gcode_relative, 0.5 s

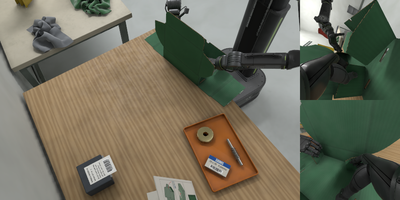R 473 -37 847, -22 61 -76, 96 26 -7, 81, tips 12 -11 103, 18 88 104, 3 90 105, -11 90 102, -24 88 86. L 480 162 827, 47 -7 -88, -5 99 -11, 0, tips 20 -35 104, 17 -43 105, 4 -39 101, -10 -35 100, -23 -49 91. Base. Camera 1035 694 1872, -21 -45 -87, -85 52 -6

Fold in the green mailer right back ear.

T1 G91 G1 X5.2 Y8.2 Z-1.1 A-0.1 B-1.1 C-2.4 S80.6
T2 G91 G1 X-0.5 Y0.3 Z-0.7
